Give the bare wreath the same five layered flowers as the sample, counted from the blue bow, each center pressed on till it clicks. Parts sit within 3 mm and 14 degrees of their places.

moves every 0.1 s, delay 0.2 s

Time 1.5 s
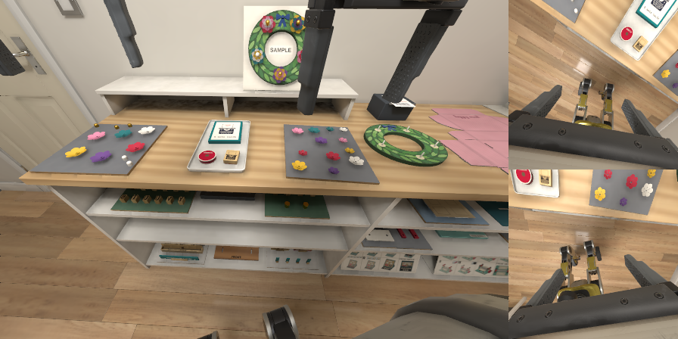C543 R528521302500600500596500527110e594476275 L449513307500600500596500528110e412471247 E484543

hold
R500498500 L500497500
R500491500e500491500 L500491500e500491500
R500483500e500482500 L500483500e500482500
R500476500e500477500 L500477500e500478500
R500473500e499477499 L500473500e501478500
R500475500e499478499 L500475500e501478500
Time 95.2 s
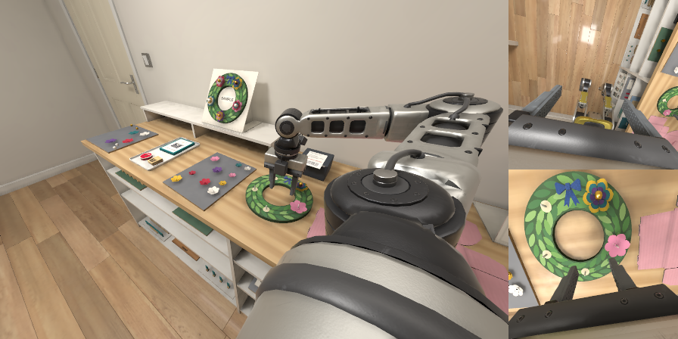C535 R519592356500600500589500454056e584528327 L412516256500600500556500583110e422474186 E444535

R450491516501488500500
R450490516500488500500
R450490516500488501500
R452491515501488501500
R455492514501489500500
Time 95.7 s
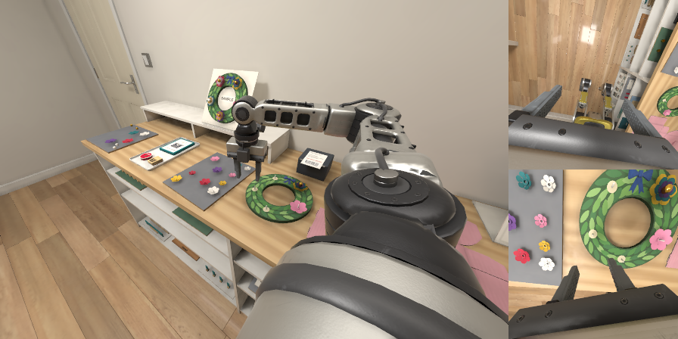C535 R489586366501600500597499477053e555537346 L412516256500600500556500583110e422474186 E444535

R464493511501491500500
R475495508500494500500e474498505
R488497504500497500500
hold
hold
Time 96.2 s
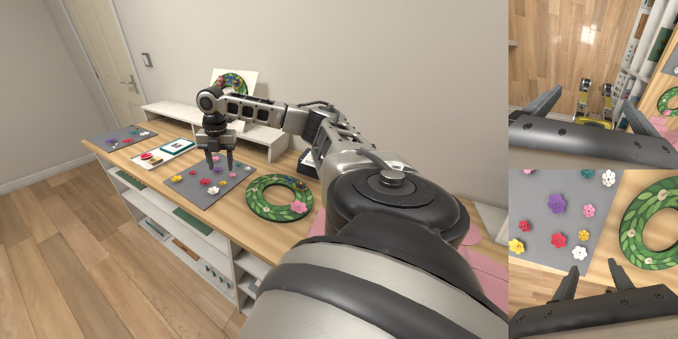C535 R470582372501600500600499493053e538538351 L412516256500600500556500583110e422474186 E444535

B501500500
B510500501
B525500501
R498502501500500500500 B540500502
B547500502
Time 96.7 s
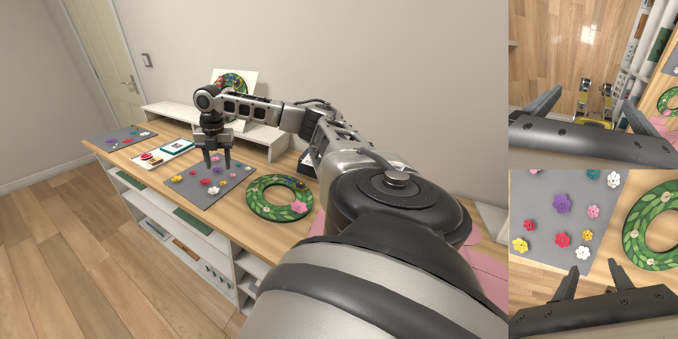C535 R469582372500600500600500494053e537538351 L412515256500600500556500583110e421474186 E444535

B543500502
B530500502
B513500501
hold
hold
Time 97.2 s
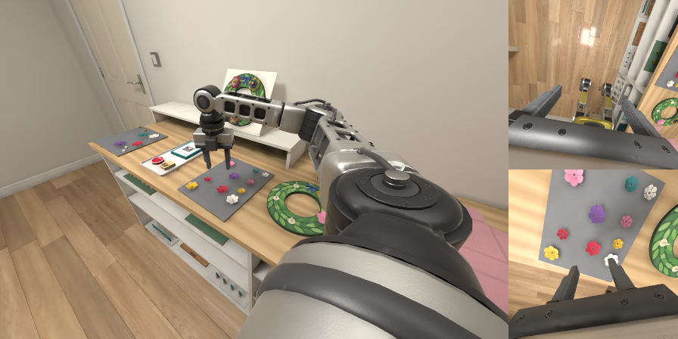C535 R470583372501600500600499494053e538538350 L412516256500600500556500583110e422474186 E444535

hold
hold
hold
hold
R501510500
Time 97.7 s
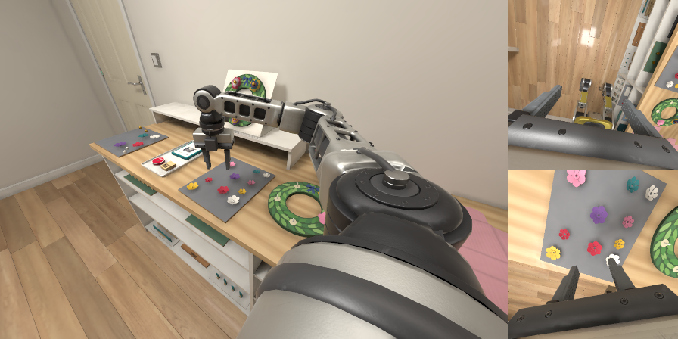C535 R470582372500600500600500494053e538538351 L412516256500600500556500583110e422474186 E444535

R501521501500499500500
R502531501500498500500
R502534502500498500500
R502530501500498501500
R501522500
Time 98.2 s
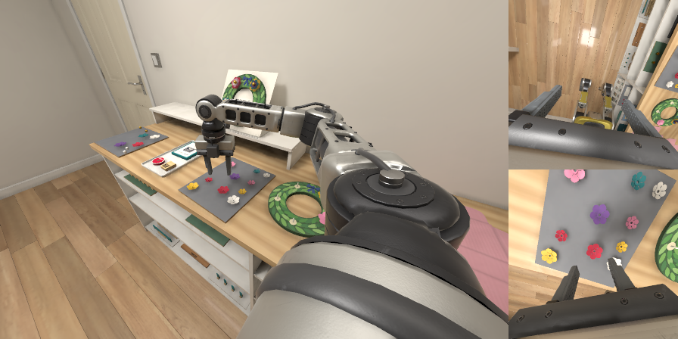C535 R470592372500600500600500495053e539541350 L412516256500600500556500583110e422474186 E444535

R501512500500499500500
hold
hold
hold
hold
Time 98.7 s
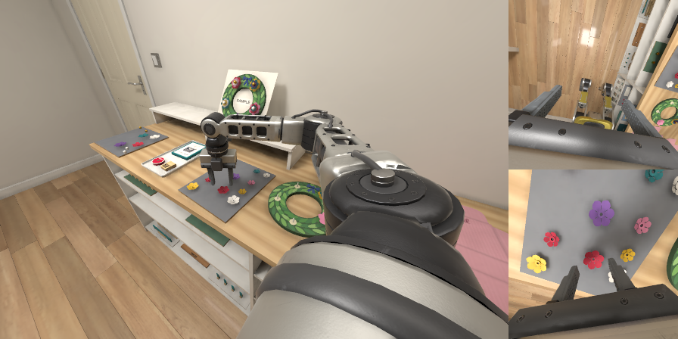C535 R471600372500600500600500497053e539543350 L412516256500600500556500583110e422474186 E444535

R500507500
R500515500
R501518500
R500515500500499501500
R500509500
hold
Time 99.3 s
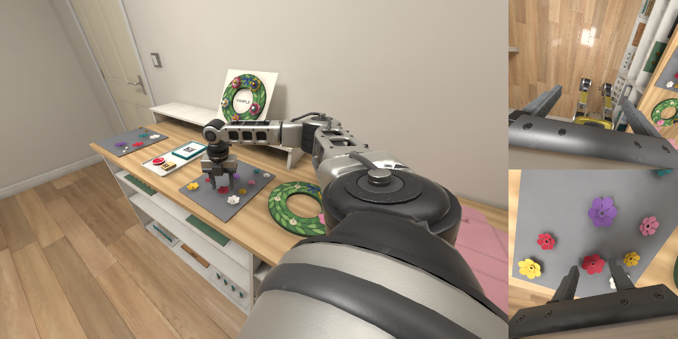C535 R471607372500600500600500498053e539544350 L412516256500600500556500583110e422474186 E444535

hold
R500499500500501500497
hold
R500500500500500500497
hold
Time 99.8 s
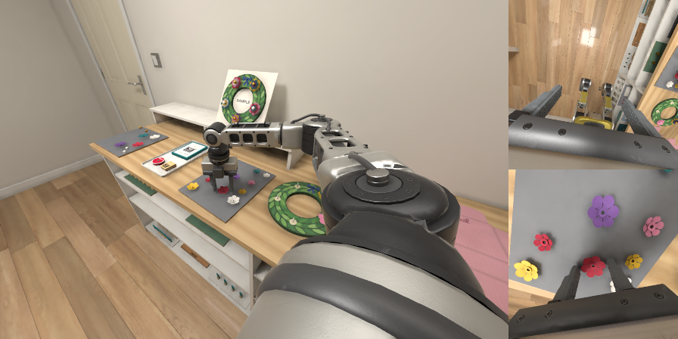C535 R471608372499600500600501497050e539545350 L412516256500600500556500583110e422474186 E444535

R500500500500500500497
hold
R500500500500500500497
hold
hold
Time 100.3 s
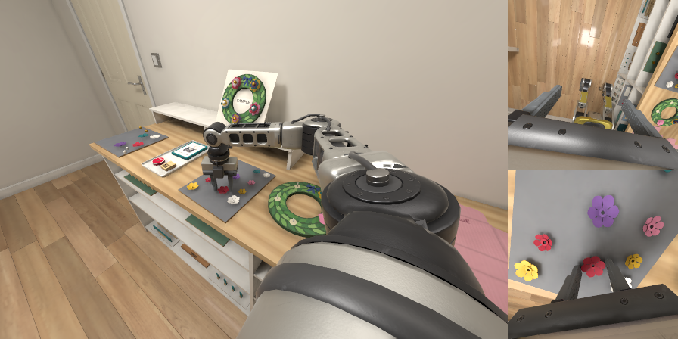C535 R471608372499600500600501498043e539545350 L412516256500600500556500583110e422474186 E444535

hold
R500488500
R500476500
R500472500
R500477500
R500486500
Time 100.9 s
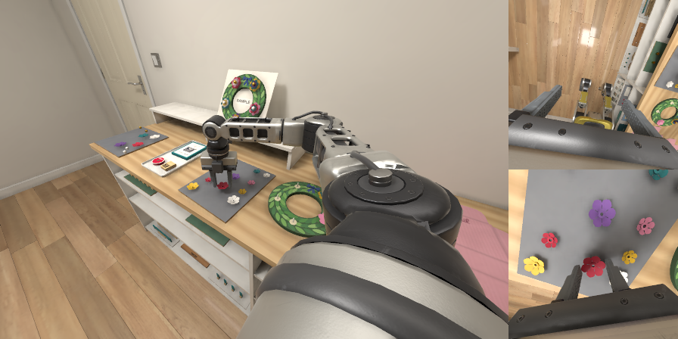C535 R471601372499600500600501498043e540543350 L412516256500600500556500583110e422474186 E444535

hold
hold
hold
B495500500
B483500500
B467500500
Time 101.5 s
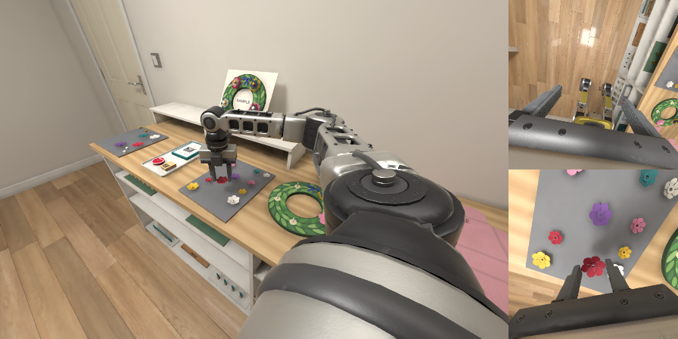C535 R471596372499600500600501498043e541542350 L412516256500600500556500583110e423474186 E444535

B456500500
B454500500
B463500500
B479500500
hold
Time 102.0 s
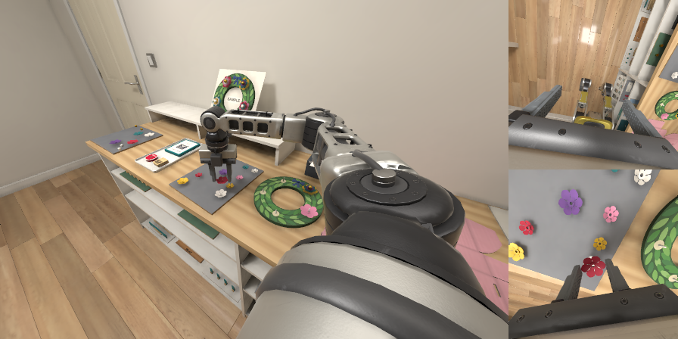C535 R471596372499600500600501498043e541542349 L412515256500600500556500583110e423474185 E444535

hold
hold
R500500500
hold
hold
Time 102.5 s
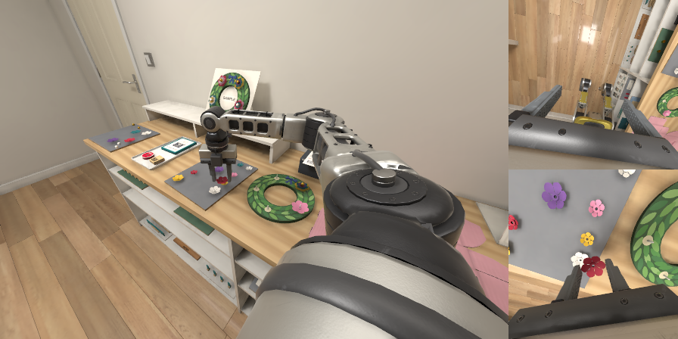C535 R471596372499600500600501498043e540542350 L412516256500600500556500583110e422474186 E444535

R512499496500503500500
R526498492500507500500
R539497487500511500500
R547497484500513500500
R552497483500514500500
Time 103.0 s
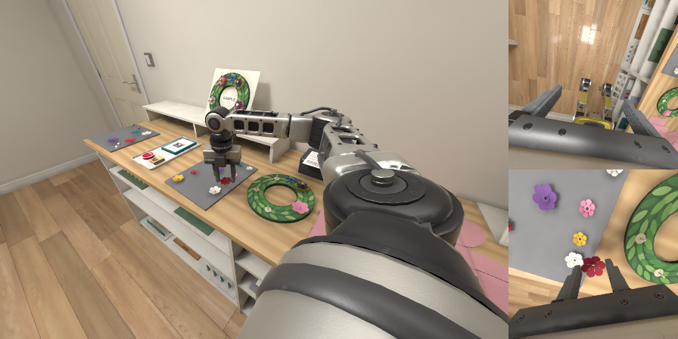C535 R478596370499600500600501491043e550540348 L412516256500600500556500583110e422474186 E444535

R554496482499515500500
R554496482499515499500
R554496482499515499500
R553497483499514500500e542480462
R553498483499513500500e539482458
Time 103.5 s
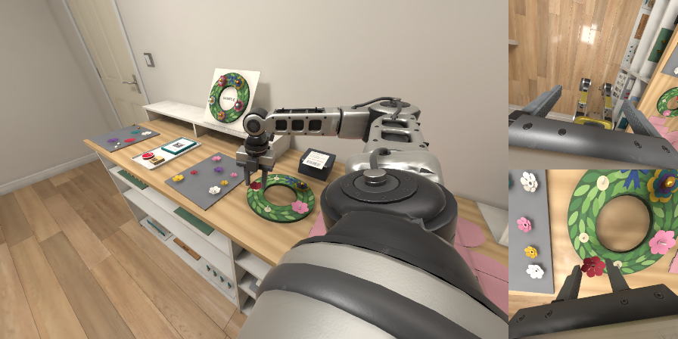C535 R506594361500600501594500465043e576529334 L412516256500600500556500583110e422474186 E444535

R552501483500512499500e533483457
R548505484500510499500e528485458
R535511488499506500500e517489470
R521514493e508494484
R510510497
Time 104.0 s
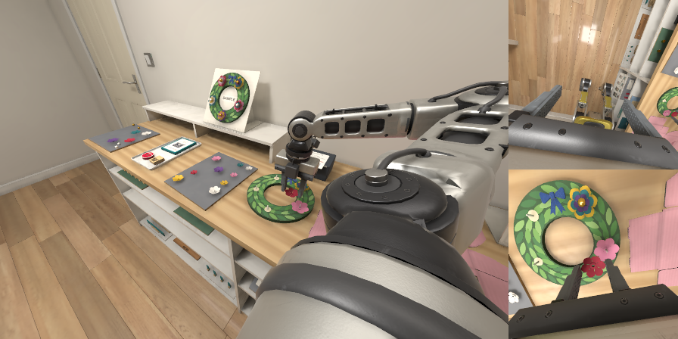C535 R533595352500600501583500445043e592521313 L412516256500600500556500583110e422474186 E444535

hold
hold
hold
hold
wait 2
R499506500
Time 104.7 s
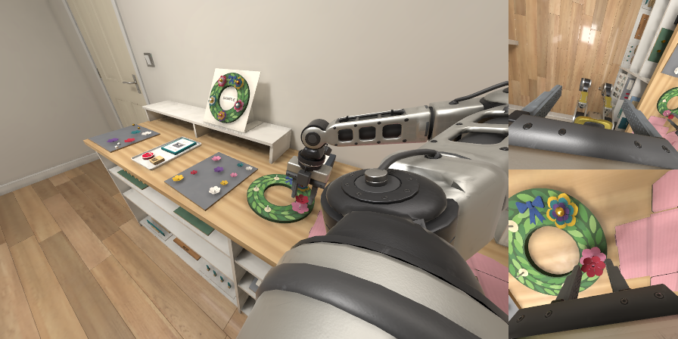C535 R537598350500600500583500444043e593520311 L412516256500600500556500583110e422474186 E444535

R499512500
R500513500
R500511500
R499510500
R500509500
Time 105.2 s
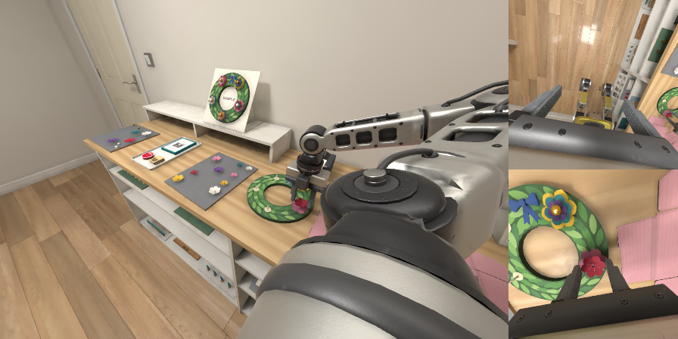C535 R537603350500600500583500444043e592521313 L412516256500600500556500583110e422474186 E444535

R500506500
hold
hold
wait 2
R500500500500500500507
hold
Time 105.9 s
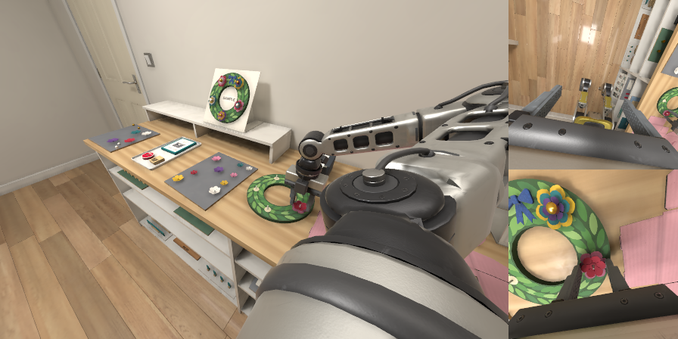C535 R537606350500600500583500444043e591521314 L412516256500600500556500583110e422474186 E444535

hold
hold
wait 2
R500489500
R498479503500499500497
R491476513500497500500
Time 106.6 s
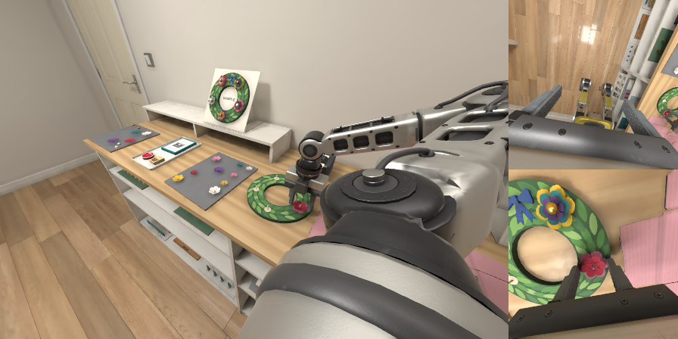C535 R537604350500600500583500445050e592521313 L412516256500600500556500583110e422474186 E444535

R483480525500494500497
R476487535500489500500
R473493540500486499497
R473497540500484499500
R474499538501483500497
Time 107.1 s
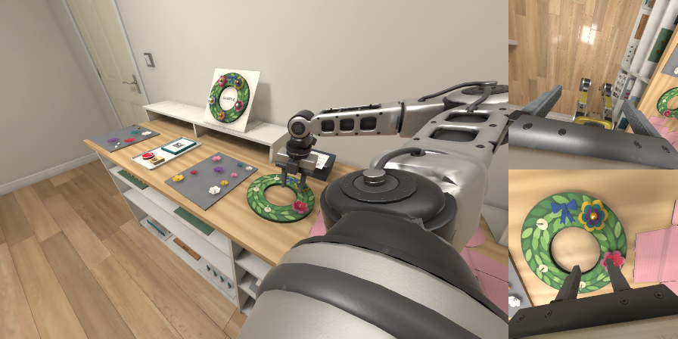C535 R527595365500600500591500458043e585524324 L412516256500600500556500583110e422474186 E444535

R475499538501483500500
R475499538501483500500
R474499538500482500500
R474498538500482500500
R475499537501483500500
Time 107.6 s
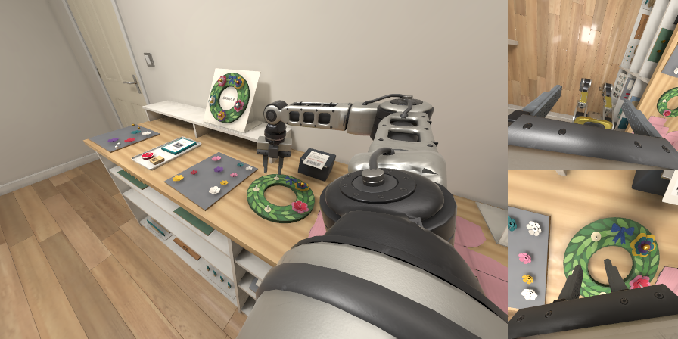C535 R513594385500600499599500489040e569533340 L412516256500600500556500583110e422474186 E444535

R477499534501485500500
R482499527501488500500
R488499519501492500500e479500508
R494499510501496500500e490497503
Re498499500
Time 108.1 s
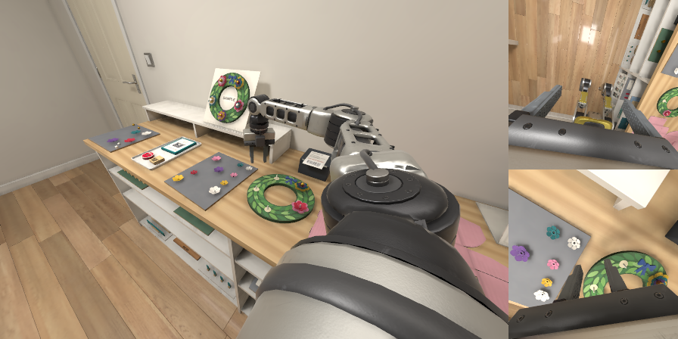C535 R503594401500600499599500514040e551539348 L412516256500600500556500583110e422474186 E444535

R501500500501500500500
R501500500
hold
hold
hold
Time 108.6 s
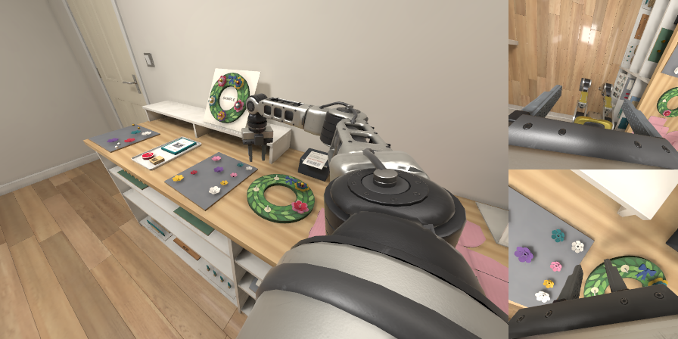C535 R502593402500600500599500515040e551538348 L412516256500600500556500583110e422474186 E444535

B505500500
B517500500
B533500500
B544500500
B546500501
B538500501
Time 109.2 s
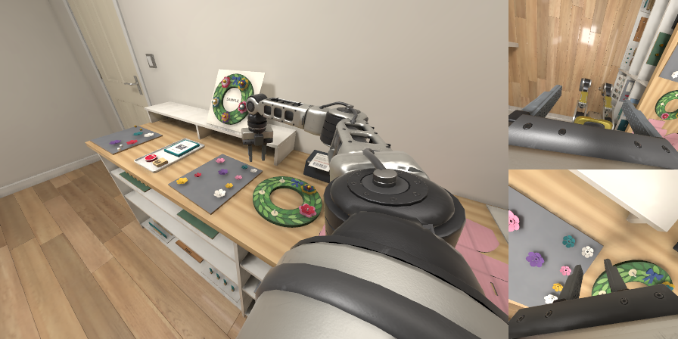C535 R502593402500600501599500515040e551538348 L412516256500600500556500583110e422474186 E444535

B522500500
hold
hold
hold
hold
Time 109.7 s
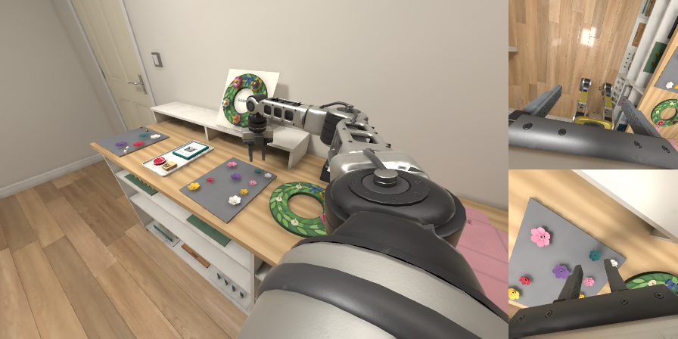C535 R502593402500600500599500515040e550538348 L412516256500600500556500583110e422474186 E444535

hold
hold
R500500500
hold
hold
hold
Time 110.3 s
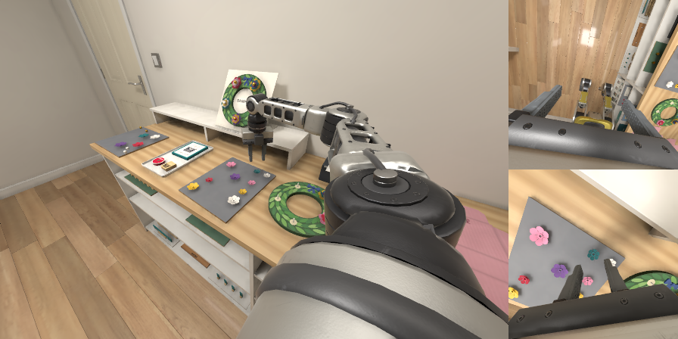C535 R502593402500600500599500515040e551538348 L412516256500600500556500583110e422474186 E444535

R500508500
R500517500
R501521500
R501520501
R500518500
R500516500
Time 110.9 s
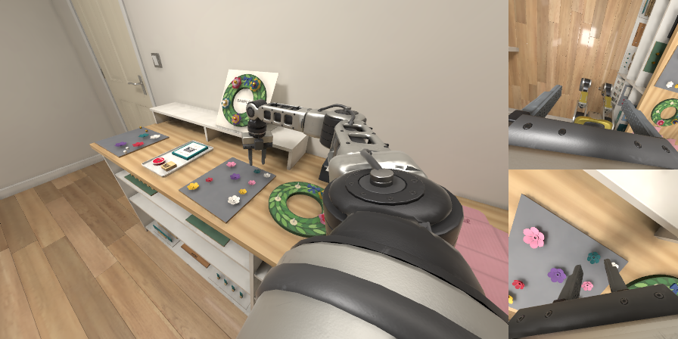C535 R502600402500600500599500515040e550540348 L412516256500600500556500583110e422474186 E444535

R500514500
R500512500
R500507500
hold
hold
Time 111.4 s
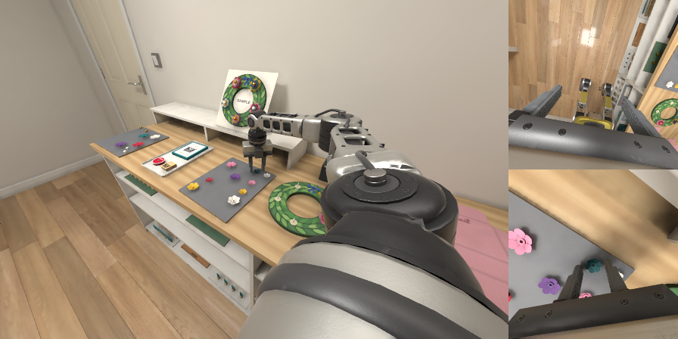C535 R503608402500600500599500515040e549542348 L412516256500600500556500583110e422474186 E444535

R500500500500500501497
hold
R500500500499500500497
hold
R500500500500500500497
